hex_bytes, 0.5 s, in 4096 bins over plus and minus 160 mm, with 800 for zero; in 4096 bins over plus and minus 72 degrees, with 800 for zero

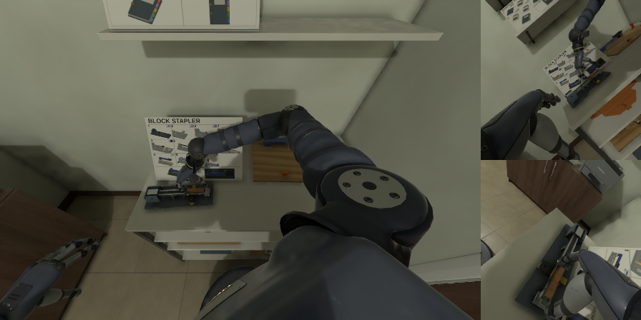R -192 593 354, 23 97 1, -97 23 -8, 78, tips 15 0 124, 24 94 126, 6 93 126, -10 40 66, -21 39 60. L -414 511 61, 7 91 42, -15 42 -89, 96, tips 15 12 123, 21 -106 124, 4 -106 125, -13 -107 122, -28 -104 102. Base. Head -41 49. Camera 1467, 0 76 65, 100 0 0

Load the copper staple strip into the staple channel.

7F87B08098008008002EA8008008008008008007FD808807800800800800800800800800800800800800000800800800800800800800800800800800800800800800800800800800800
